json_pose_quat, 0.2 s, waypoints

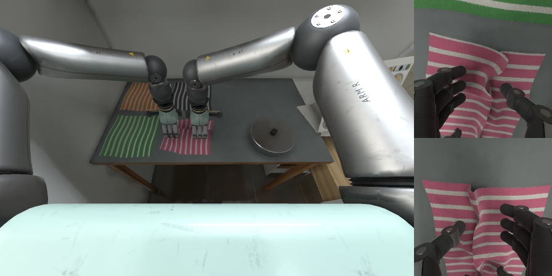R 511 32 826, 1 0 -100, -100 -1 -1, 50, tips 0 -35 145, 23 33 147, 0 33 147, -23 33 147. L 518 162 824, -1 0 -100, 100 1 -1, 49, tips 0 34 145, 23 -33 147, 0 -33 147, -23 -33 147. Base. Head 0 58. Camera 125 1 1375, 53 0 -85, 0 -100 0
{"right": {"position": [0.511, 0.032, 0.826], "rotation": [0.002, -0.710, 0.704, -0.005], "gripper": 0.050, "thumb": [0.000, -0.035, 0.145], "index": [0.023, 0.033, 0.147], "middle": [0.000, 0.033, 0.147], "ring": [-0.023, 0.033, 0.147]}, "left": {"position": [0.518, 0.162, 0.824], "rotation": [0.004, -0.705, -0.709, 0.003], "gripper": 0.049, "thumb": [0.000, 0.034, 0.145], "index": [0.023, -0.033, 0.147], "middle": [0.000, -0.033, 0.147], "ring": [-0.023, -0.033, 0.147]}, "base": [0.000, 0.000, 0.000], "head": [0.000, 1.012]}

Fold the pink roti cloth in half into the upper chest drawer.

{"right": {"position": [0.511, 0.032, 0.828], "index": [0.023, 0.033, 0.146], "middle": [0.000, 0.034, 0.147]}, "left": {"position": [0.518, 0.161, 0.826], "gripper": 0.050, "thumb": [0.000, 0.035, 0.145], "middle": [0.000, -0.033, 0.146]}, "head": [0.002, 1.012]}
